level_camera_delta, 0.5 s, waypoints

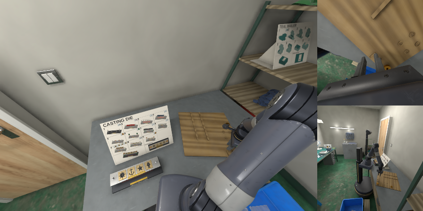R 453 665 296, 0 100 0, 46 0 89, 25. Base. Head 9 45. Camera 765, 0 71 71, 100 0 0

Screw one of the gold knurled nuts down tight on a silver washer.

R619525493500462500500 B500500500
